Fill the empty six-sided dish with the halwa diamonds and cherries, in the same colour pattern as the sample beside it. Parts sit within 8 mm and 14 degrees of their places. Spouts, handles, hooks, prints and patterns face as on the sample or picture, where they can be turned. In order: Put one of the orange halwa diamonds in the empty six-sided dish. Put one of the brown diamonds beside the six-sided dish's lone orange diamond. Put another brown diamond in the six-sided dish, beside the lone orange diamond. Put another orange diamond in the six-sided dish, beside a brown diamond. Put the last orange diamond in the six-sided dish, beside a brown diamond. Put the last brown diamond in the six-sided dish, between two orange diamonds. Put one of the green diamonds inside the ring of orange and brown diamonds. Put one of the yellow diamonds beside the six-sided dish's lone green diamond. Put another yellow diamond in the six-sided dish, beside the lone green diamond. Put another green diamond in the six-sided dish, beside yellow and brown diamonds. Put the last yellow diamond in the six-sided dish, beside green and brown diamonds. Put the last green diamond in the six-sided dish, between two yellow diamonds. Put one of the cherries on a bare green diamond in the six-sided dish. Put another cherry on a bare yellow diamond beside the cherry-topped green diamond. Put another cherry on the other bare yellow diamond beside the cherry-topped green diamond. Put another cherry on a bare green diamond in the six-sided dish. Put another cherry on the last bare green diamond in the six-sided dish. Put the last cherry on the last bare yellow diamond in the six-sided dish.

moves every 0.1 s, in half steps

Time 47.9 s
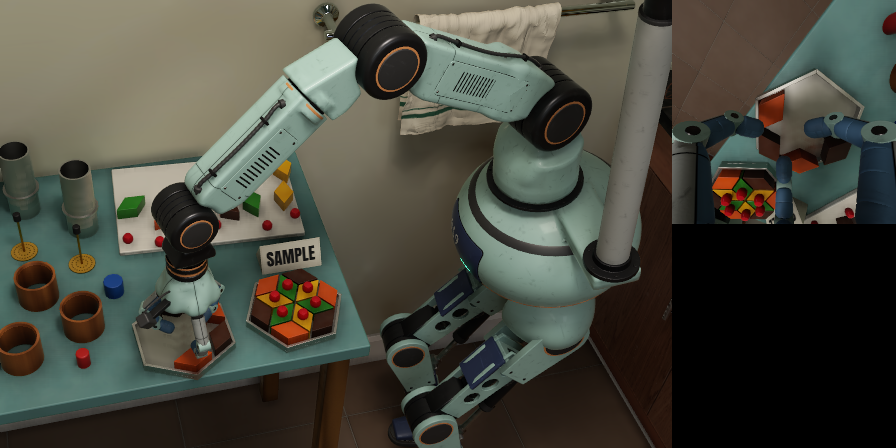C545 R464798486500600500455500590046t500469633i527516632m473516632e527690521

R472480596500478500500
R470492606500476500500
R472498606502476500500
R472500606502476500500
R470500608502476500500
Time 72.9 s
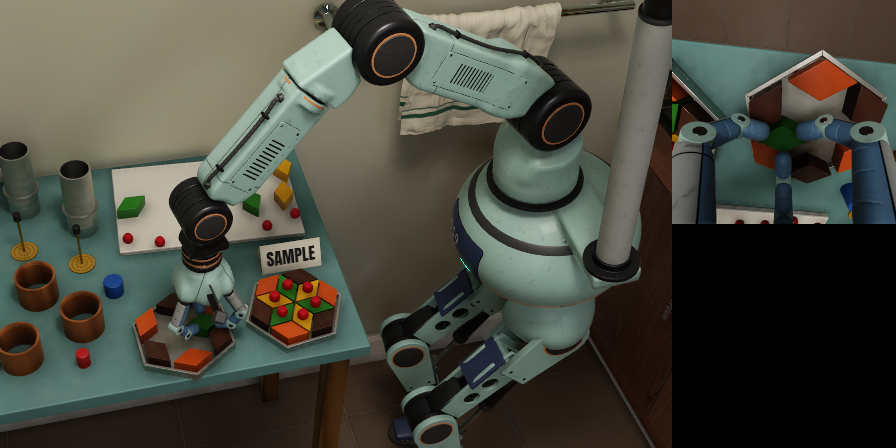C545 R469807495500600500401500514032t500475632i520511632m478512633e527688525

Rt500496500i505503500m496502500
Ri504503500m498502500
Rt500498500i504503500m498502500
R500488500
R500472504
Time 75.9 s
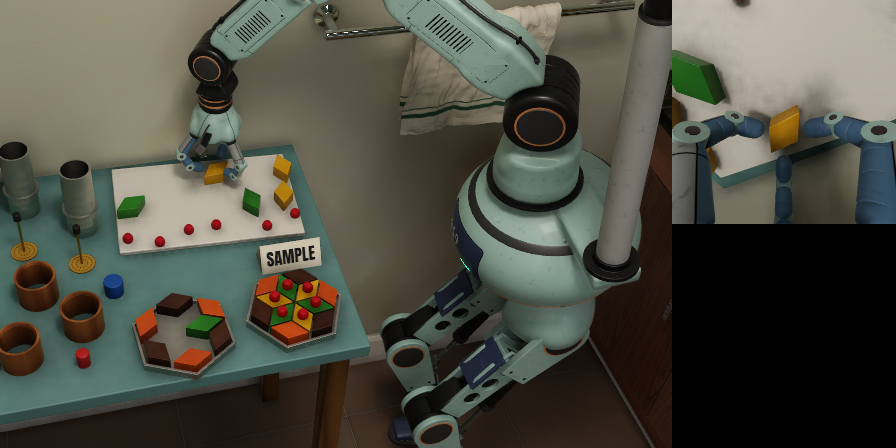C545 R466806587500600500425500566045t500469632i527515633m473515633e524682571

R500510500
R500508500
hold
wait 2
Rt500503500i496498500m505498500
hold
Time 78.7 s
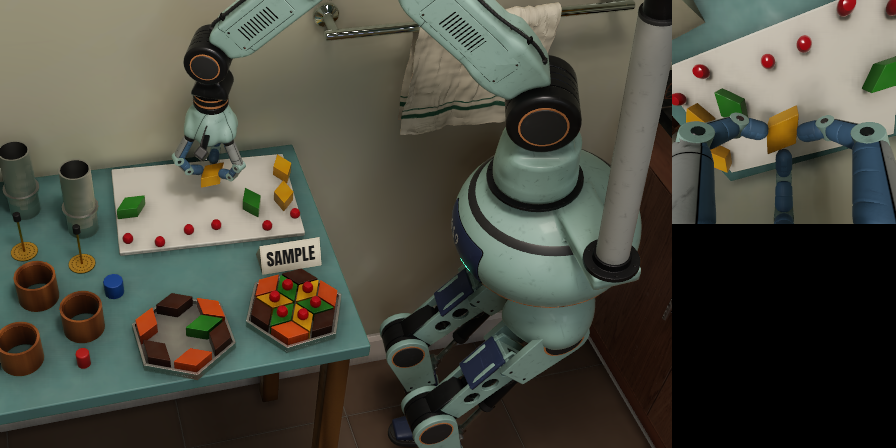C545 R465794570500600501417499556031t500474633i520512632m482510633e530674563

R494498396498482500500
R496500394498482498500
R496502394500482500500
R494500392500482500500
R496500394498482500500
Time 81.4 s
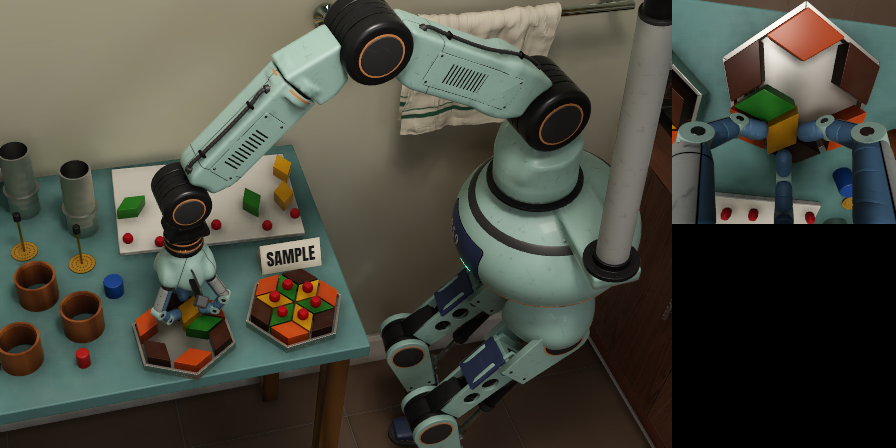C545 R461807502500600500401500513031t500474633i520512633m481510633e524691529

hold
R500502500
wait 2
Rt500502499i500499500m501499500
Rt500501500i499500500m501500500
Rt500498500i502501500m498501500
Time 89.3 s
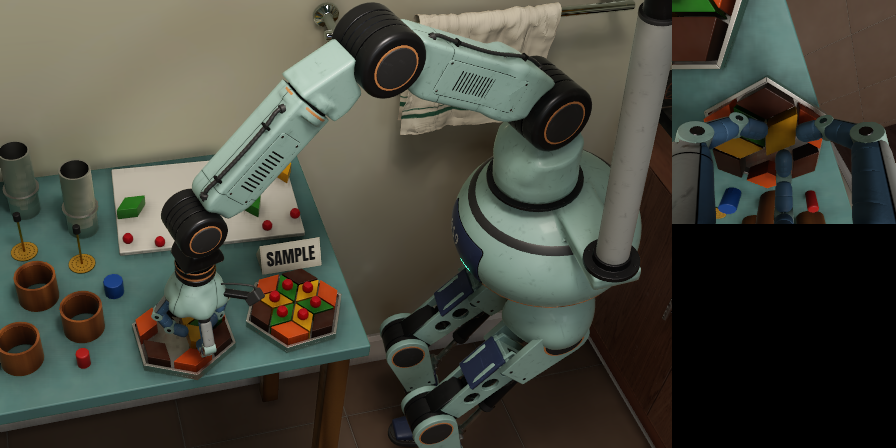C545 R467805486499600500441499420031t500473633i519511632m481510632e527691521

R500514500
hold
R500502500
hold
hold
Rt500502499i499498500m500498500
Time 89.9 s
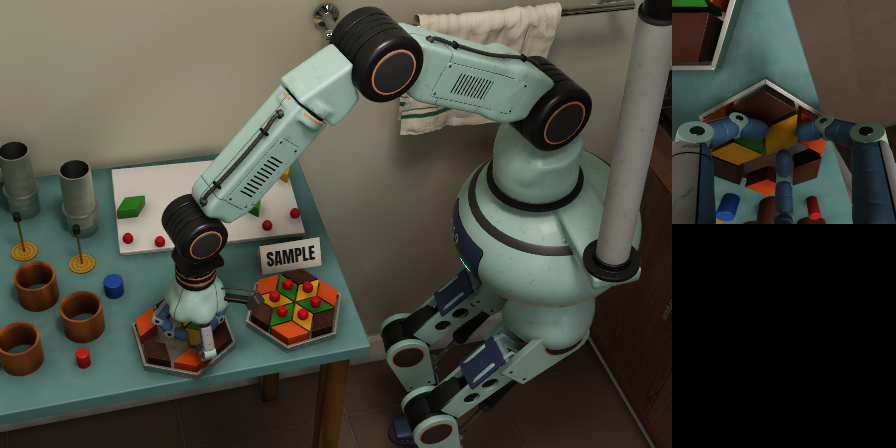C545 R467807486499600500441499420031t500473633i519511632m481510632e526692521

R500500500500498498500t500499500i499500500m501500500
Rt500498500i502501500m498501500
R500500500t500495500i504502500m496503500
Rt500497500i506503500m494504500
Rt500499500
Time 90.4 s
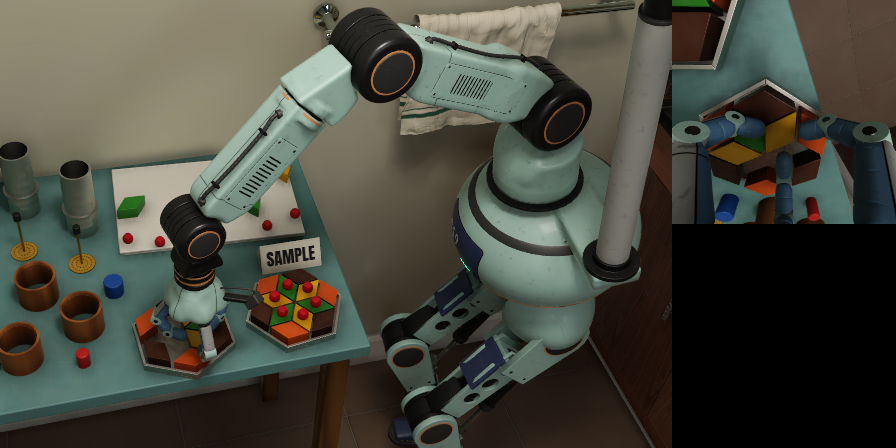C545 R467807486500600500441500419039t500469633i522513633m478513633e526692521

R500498500t500499500i504503500m495503500
R500488500
R500474502500502500500
R504462516500504500500
R507456536500506500500t500501500
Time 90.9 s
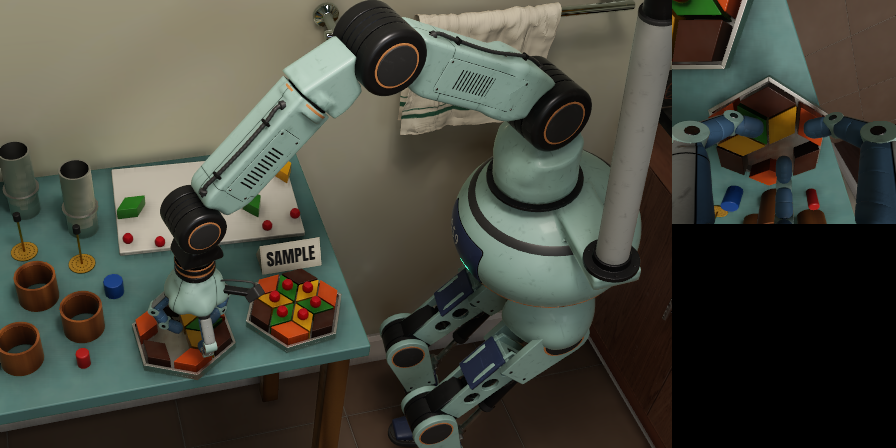C545 R467802488500600500440500420046t500468633i526515633m473516633e528689523

R511464564500510500500
R517478586502514500500
R518490598502514500500
R518496600500514500500
R518500600500516500500
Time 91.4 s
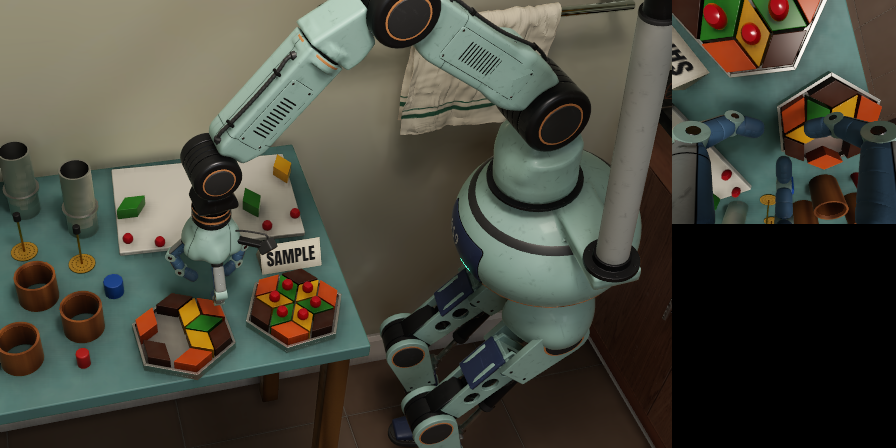C545 R472797510499600500431499427046t500469633i526516633m473516633e532677534

R520500600500516498500
R520500598502514498500
R518500600502516500500
R518500600502516500500
R520500600500514500500
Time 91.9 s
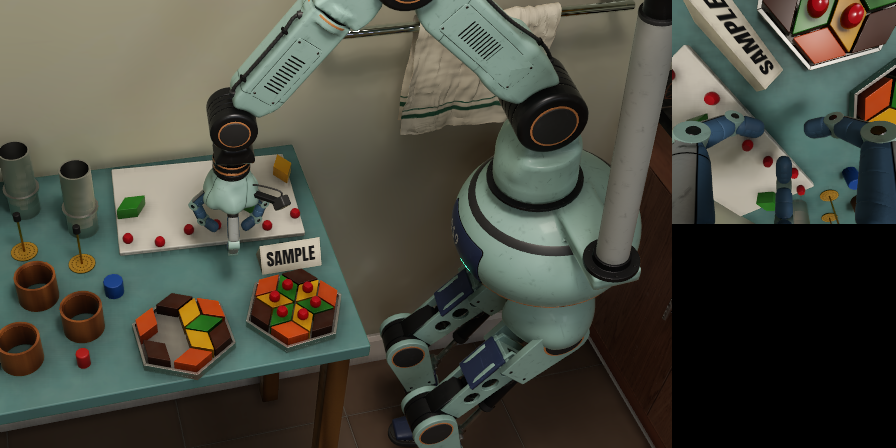C545 R477797538500600500421500439046t500469633i526516633m473516633e534670547

R520500602500514500500
R518502600502516500500
R518508590502516498500
R515514578502514498500
R511524560502512500500
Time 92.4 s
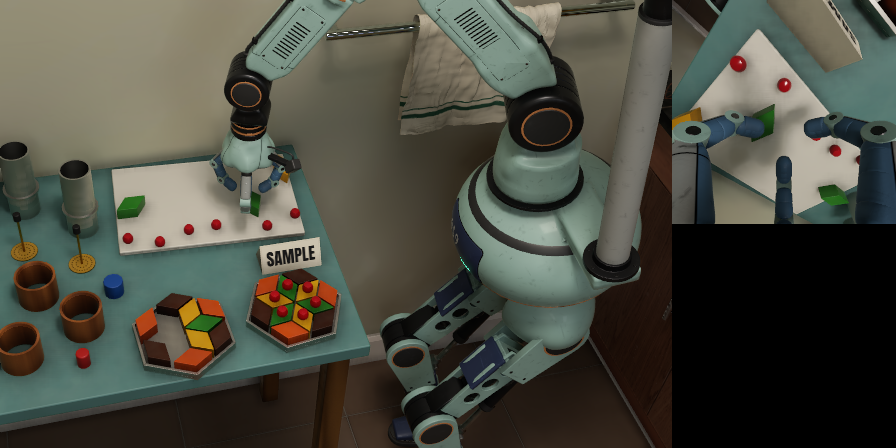C545 R482799563500600500413500450046t500469633i526516633m473516633e536668558

R507532540500510500500
R504532520500506500500
R502526506
R500512500502502500500
hold
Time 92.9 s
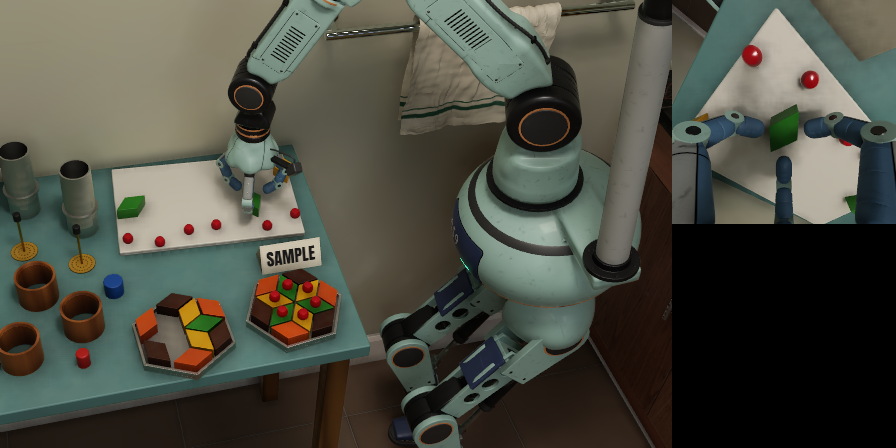C545 R483805568500600500411500455046t500469633i526516633m473516633e532672561

hold
R500508500t500503500i496497500m504497500
R500514500
Rt500505500i496497500m504498500
Rt500506500i496498500m505498500
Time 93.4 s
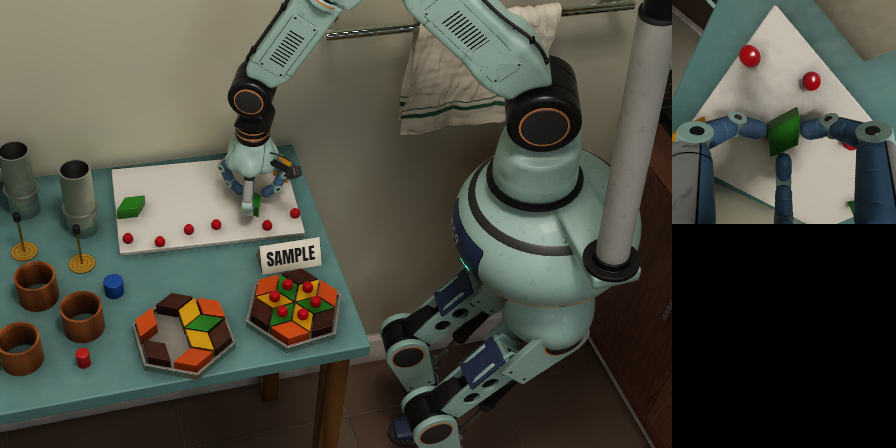C545 R483807568500600500411500455038t500473633i523513633m477513633e531673561

R500500500i495498500m505498500
Rt500503500i495498500m504497500
Rt500499499i498499499m501499499
Rt500501498i496497497m504497497
Rt500502498i496496496m505497496
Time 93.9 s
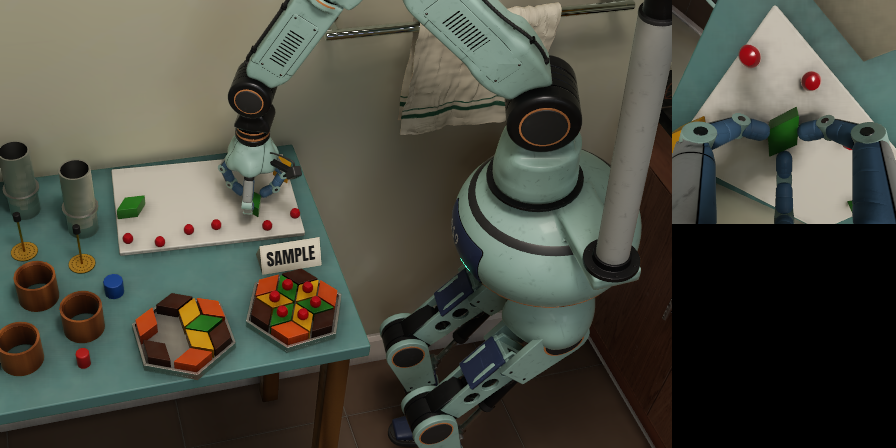C545 R483807568500600500411500455032t500475632i520512633m480512633e531673561

Rt500504498i496496497m505497497
R500498500t500504499m504497498
R500490500m503496499
R500476498
R498456496500496500500
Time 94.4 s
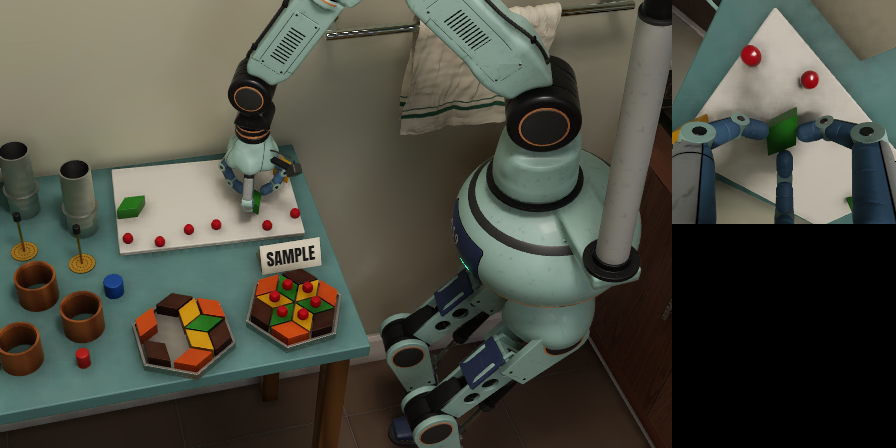C545 R483805568500600500411500455031t500474633i519512632m481512632e532671561

R494446486500492500500
R481452458500490500500
R469466425500486500500i498496499m502496498
R462482407500484500500
R460494401500484500500
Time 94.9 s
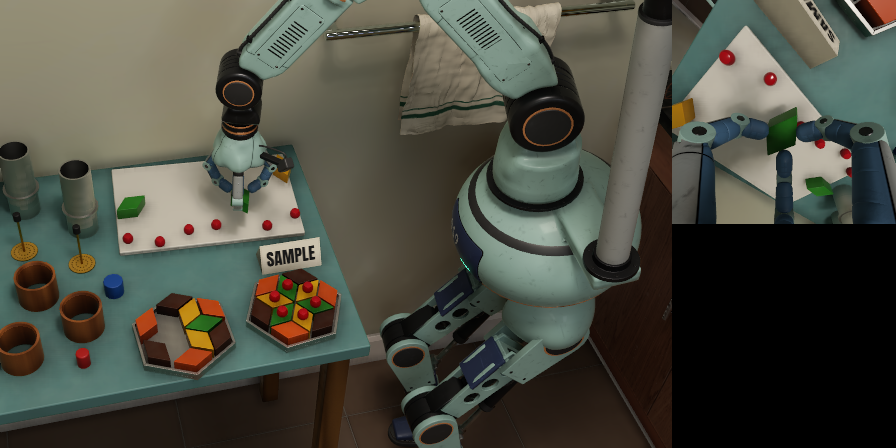C545 R477794554500600501416500446031t500474633i519511632m481511632e536668554

R460500399498486500500
R460500401498486500500
R458500399498484500500
R458500397500484500500
R460500399500486500500
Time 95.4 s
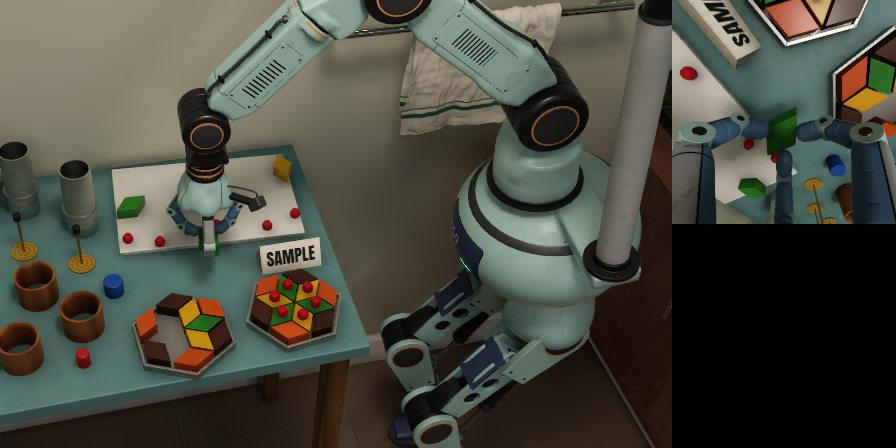C545 R466794527501600501425501434031t500474633i519511633m481511632e530676542

R460502399498484502500
R460504403498484502500
R462508409498486500500
R469516425498488500500
R477524444498488502500
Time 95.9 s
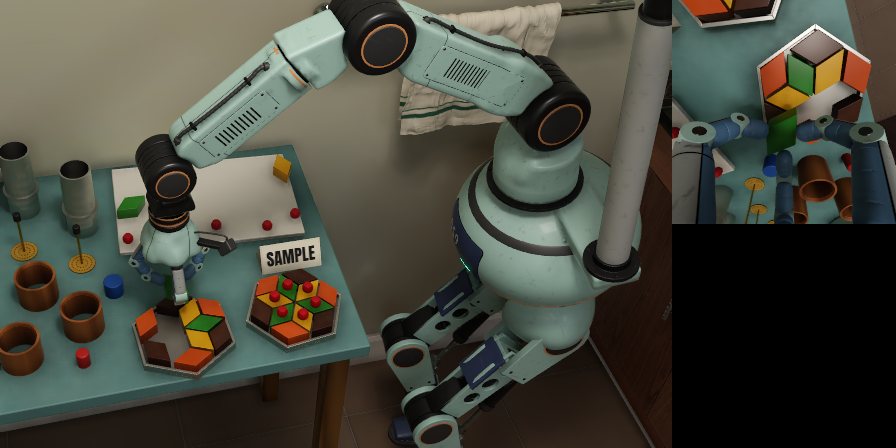C545 R456796502501600500434501425031t500474633i519511633m481511632e524689530

R487528468
R494526486
R498516496500498500500
hold
Rt500506497m501496499
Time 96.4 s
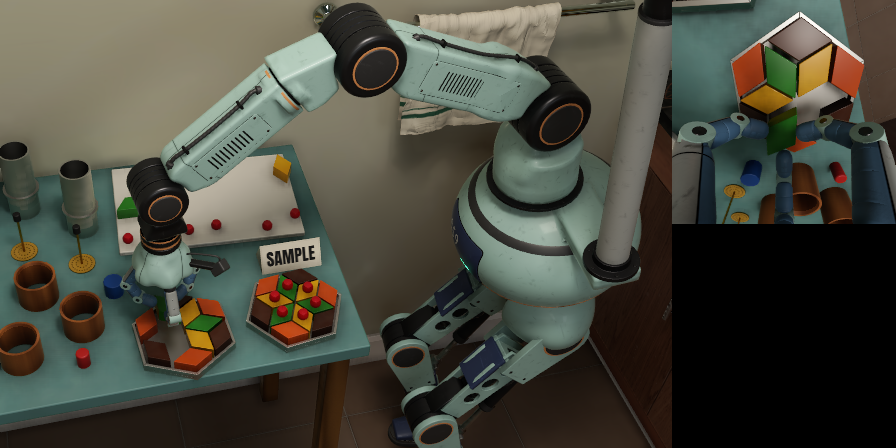C545 R454801498500600500437500422031t500474633i519511633m481511632e522695527

hold
hold
R500504500
R502508500
R502512500
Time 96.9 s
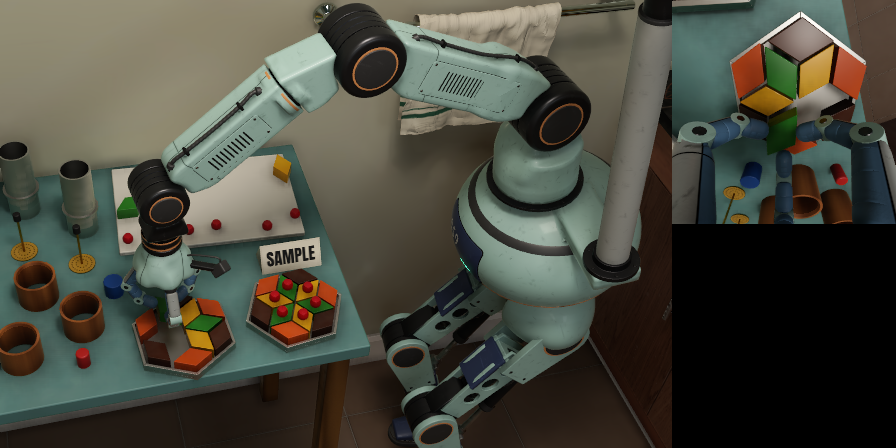C545 R454802498500600500437500422031t500474633i519511633m481511633e522695527

R500514500500498500500
R500518500
R500520500
R500518500
R500514500
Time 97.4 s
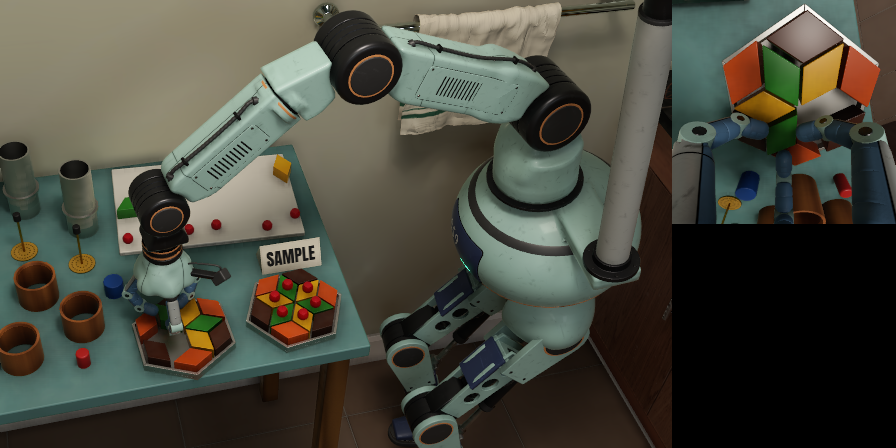C545 R454807498500600500438500422031t500474633i519511633m480511633e521698527

hold
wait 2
Rt500503498i500498499m501498499
Rt500499500i499500500m501500500
Rt500498500i502501500m498501500
Rt500495500i504502500m496502500
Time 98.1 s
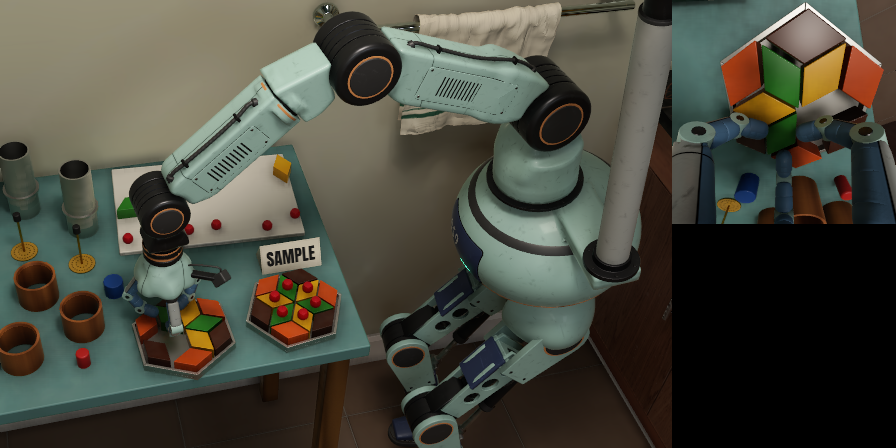C545 R454807498500600500438500422032t500473633i519511633m480511633e520698527

Rt500496500i506503500m494503500
Rt500499500
R500498500t500499499i505503500m496503500
R500486500i503502500
R502472502
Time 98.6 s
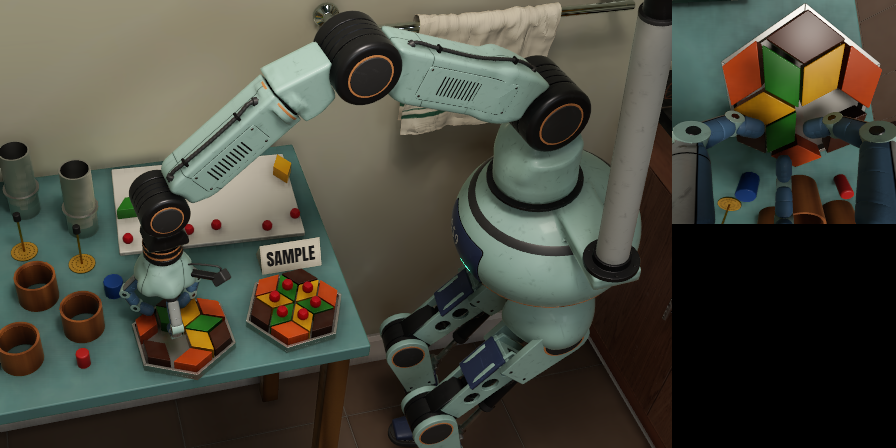C545 R454806498500600500438500422045t500469633i526515633m474515633e521697527

R508458518500504500500
R517456542500508500500
R529466570500512500500
R539482589500514500500
R544492597500514500500
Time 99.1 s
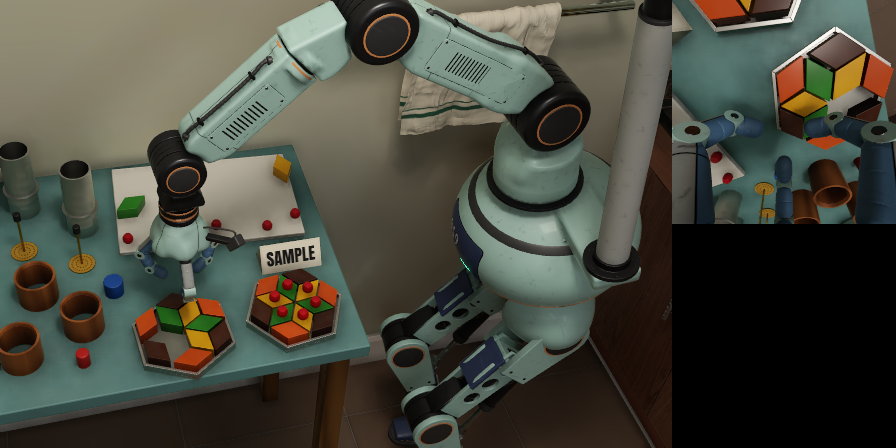C545 R460797511500600500432499427046t500469632i527516633m473516633e526684535

R544496601500514500500
R542500601502516498500
R544500601502516498500
R544500599500514498500
R544500599500516500500
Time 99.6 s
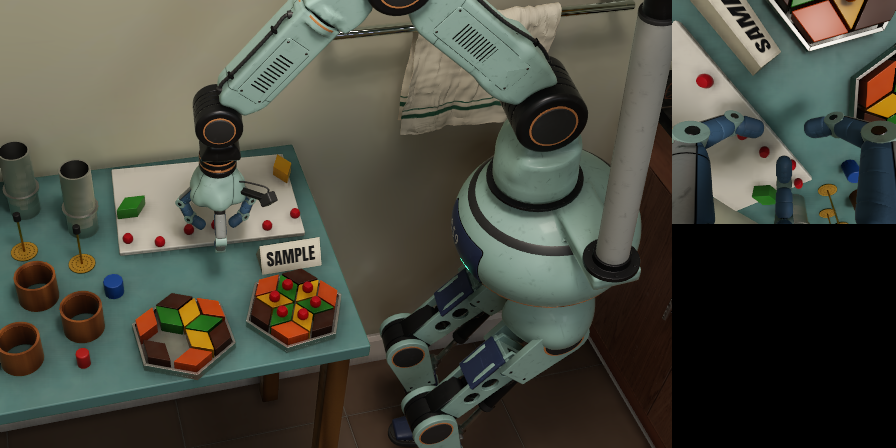C545 R472797539500600499422499437046t500469632i527516633m473516633e532672548

R542500601502516500500
R542500601502514498500
R544500601502516498500
R544500601502516500500
R544500601502516500500
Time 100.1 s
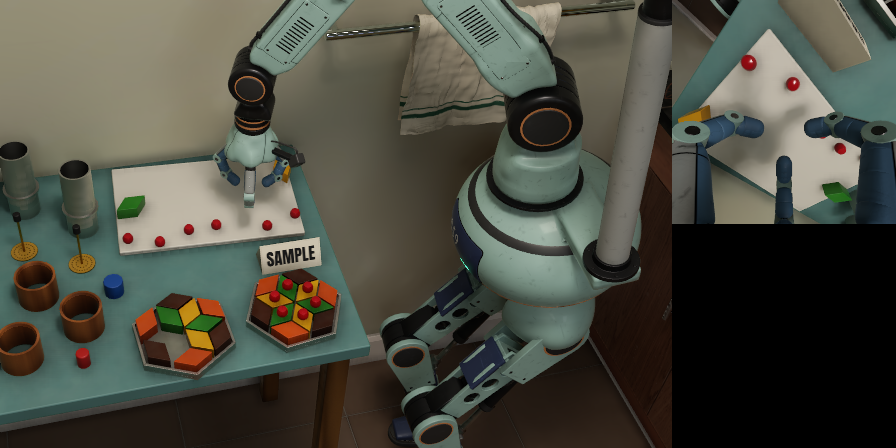C545 R484797566499600500414499450046t500469632i527516633m473516633e538666560

R542500599500516498500
R540506593500514498500
R539514587502514500500
R531524567502514500500
R521532544502512498500
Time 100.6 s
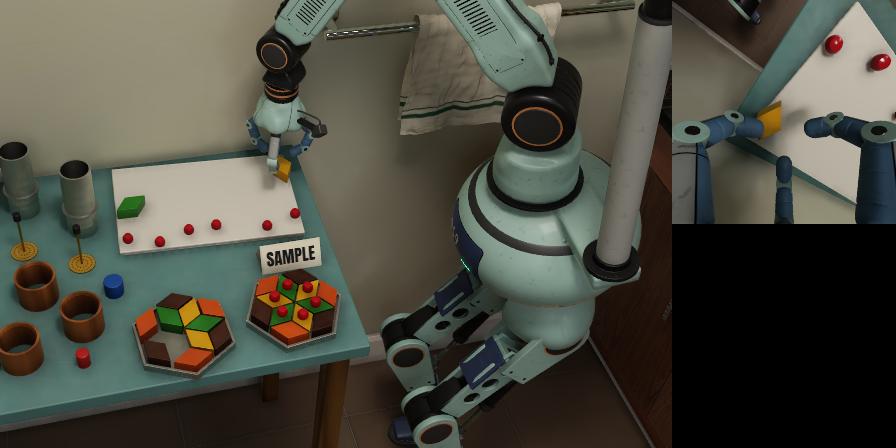C545 R495800590500600499407499462046t500469632i527516633m473516633e540665571

R510532522
R502528508500504500500
hold
R500504500
hold
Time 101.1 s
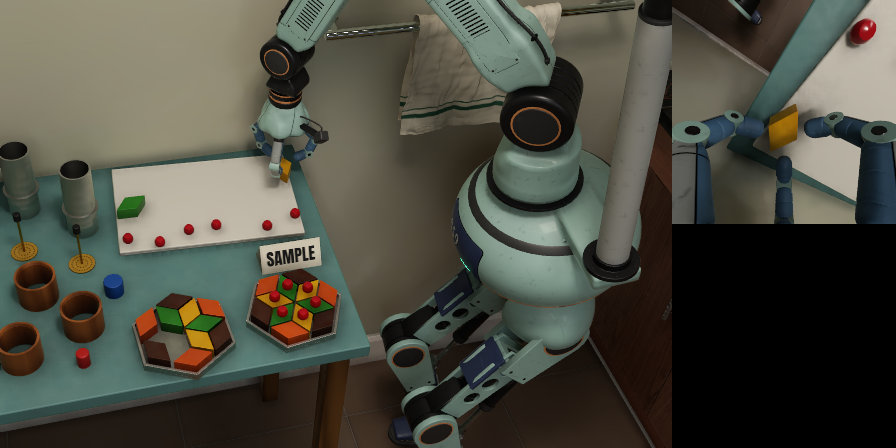C545 R496805593500600500406500466046t500469632i527516633m473516633e537669573

hold
R500508500t500504500i496497500m505497500
R500514500
Rt500503500i496497500m505497500
Rt500505500i495498500m505497500
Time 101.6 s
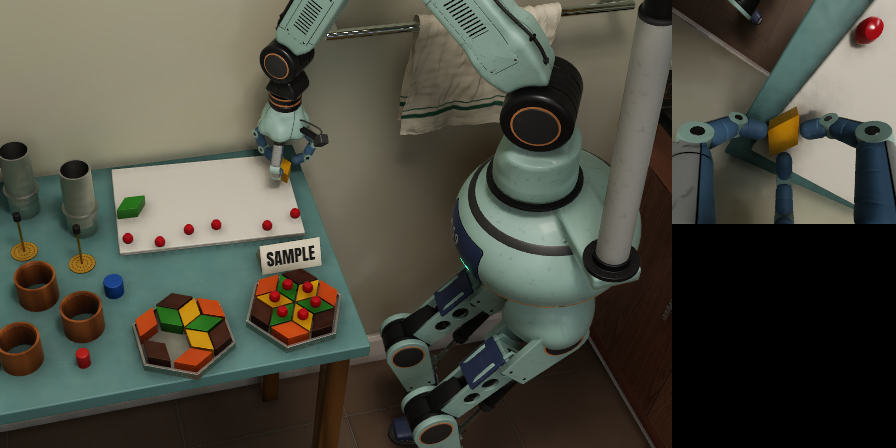C545 R496807593500600500406500466036t500473632i523513633m478513633e535670574

R500500500i495498500m505497500
Rt500504500i495498500m505497500
Rt500499500i499499499m502499499
Rt500501499i496497497m504497497
Rt500502498i496496496m505496496
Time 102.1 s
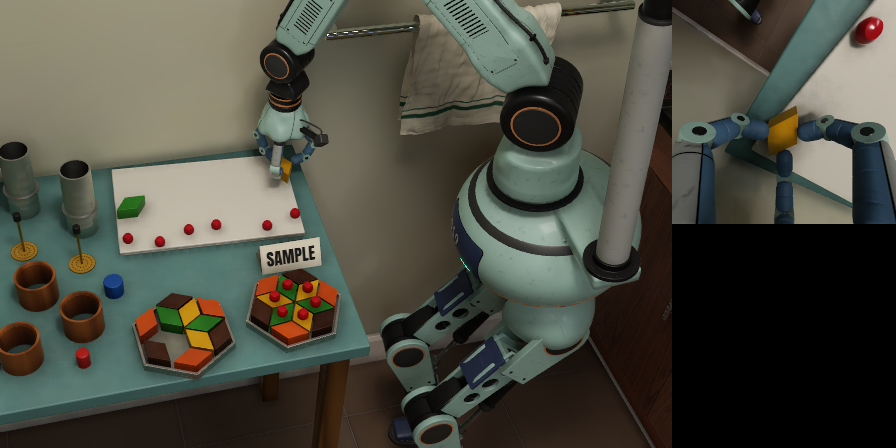C545 R496807593500600500406500466031t500474633i520512633m481512633e535670574

Rt500503498i496497497m504497497
R500500500i497497498
R500490500500498500500m503497498
R500476498
R498458496500492500500
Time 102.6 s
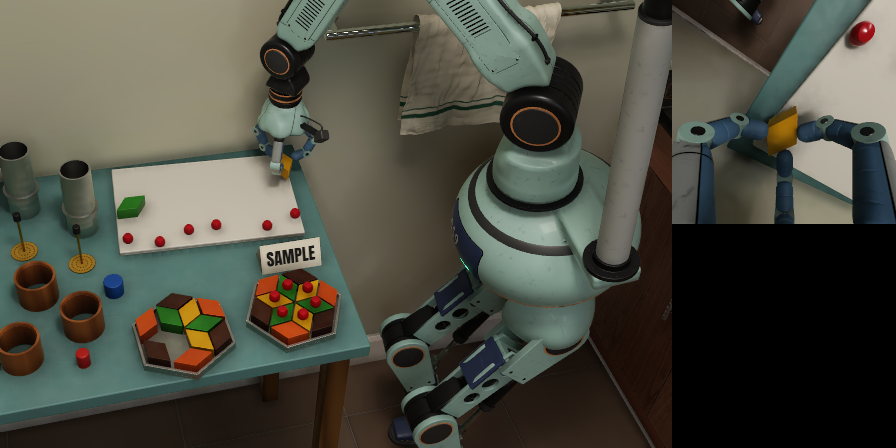C545 R496804592500600500407500464031t500474632i519512632m482511632e537668573

R494448488500484500500
R483452462500474500500
R473466434500468500500
R465480415500464500500i498496499m502496498
R464492409500464500500
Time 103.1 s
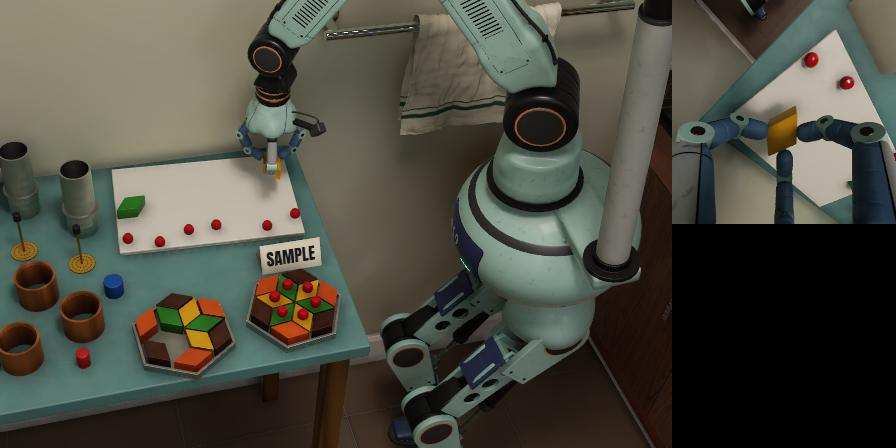C545 R490794577500600500420500440031t500474633i519511632m482511632e542663565

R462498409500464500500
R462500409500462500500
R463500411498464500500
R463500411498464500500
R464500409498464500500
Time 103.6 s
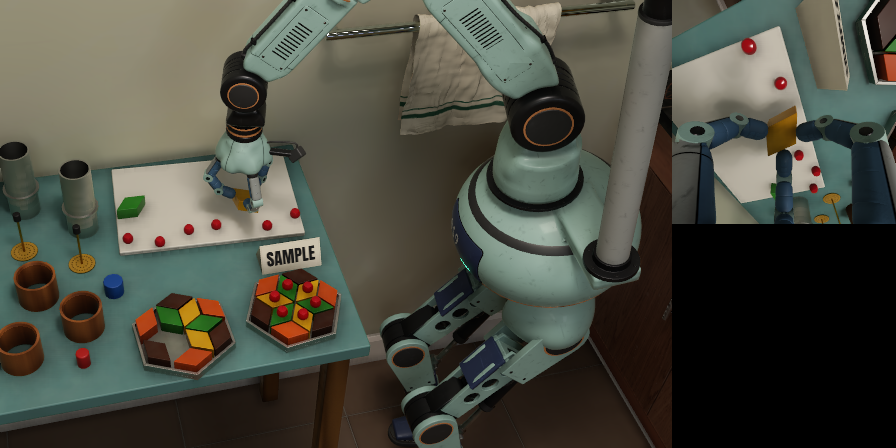C545 R480794553500600500445501416031t500473633i519511632m482511632e538666555

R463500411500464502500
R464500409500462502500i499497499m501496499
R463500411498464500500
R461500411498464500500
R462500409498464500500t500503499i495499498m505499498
